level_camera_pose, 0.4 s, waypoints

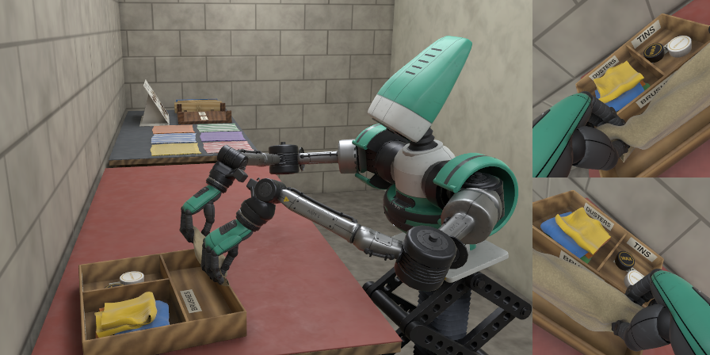R -167 523 1238, 4 99 -10, -91 0 -41, 1, tips 13 41 123, 20 57 125, 4 57 125, -13 51 122, -28 53 109. L -99 524 1057, -2 100 10, 98 0 22, 0, tips 15 -47 122, 21 -58 126, 4 -53 124, -12 -51 122, -27 -53 109. Base. Camera 641, 0 28 96, 100 0 0
R458631560504599490409500459001t500500500i500500500m500500500r500500500l500500500 L475631514498600510598500522000t500500500i500500500m500500500r500500500l500500500 B500500500

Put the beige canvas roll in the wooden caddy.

R454632558504599490409500458000t505522490i500485494m501493497r500501500 L471633512497599510598501522000t503479489i499518493m500504498r500499500
